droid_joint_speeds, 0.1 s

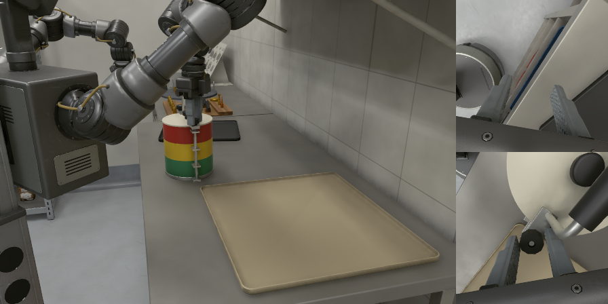R joints 149 42 -119 136 -69 39 -101, 358 -278 194, -1 0 -100, 98 18 -1, 32. L joints 123 25 -123 87 -73 30 34, 581 261 122, 1 0 -100, 91 -41 1, 49. Torso joints 634. Base. Camera -453 -963 484, 77 54 -35, 57 -82 0

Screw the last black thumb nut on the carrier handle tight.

[-0.05, -0.04, 0.05, -0.01, -0.04, 0.01, 1.61, 0.78, -0.01, 0.00, -0.01, -0.02, 0.00, 0.00, -0.02, 0.56, 0.000, 0.000, 0.000, 0.00]
